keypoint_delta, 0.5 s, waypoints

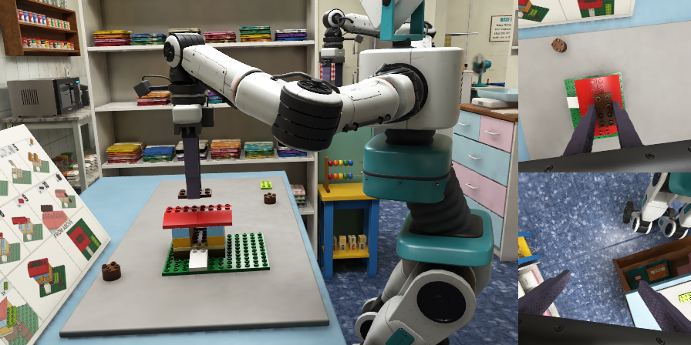R 249 141 1551, 0 100 0, -42 0 -91, 128. L -133 242 831, -1 100 0, -7 0 100, 31. Base. Camera 1222, -1 25 97, 100 3 0

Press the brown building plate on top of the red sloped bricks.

R499500500501500501501501501 L505513491504500468499500529 B500500500
